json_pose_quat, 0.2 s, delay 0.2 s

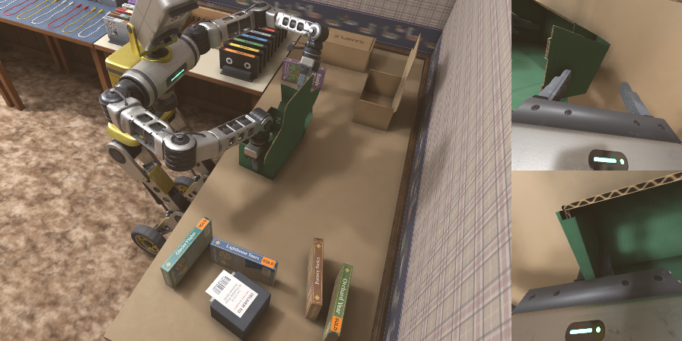R 445 -45 40, 0 0 -100, 6 100 0, 9. L 454 295 152, -3 -47 -88, -15 88 -46, 89. Base. Camera 791 -851 1009, -26 61 -75, 90 44 4
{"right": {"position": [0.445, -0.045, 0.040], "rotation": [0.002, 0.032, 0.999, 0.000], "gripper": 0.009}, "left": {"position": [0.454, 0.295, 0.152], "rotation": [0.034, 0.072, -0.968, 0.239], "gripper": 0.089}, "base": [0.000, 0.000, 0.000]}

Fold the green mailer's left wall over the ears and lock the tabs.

{"right": {"position": [0.445, -0.045, 0.033], "rotation": [-0.003, 0.031, 1.000, 0.001], "gripper": 0.000}, "left": {"position": [0.460, 0.211, 0.142], "rotation": [0.013, -0.019, -0.971, 0.239], "gripper": 0.090}}
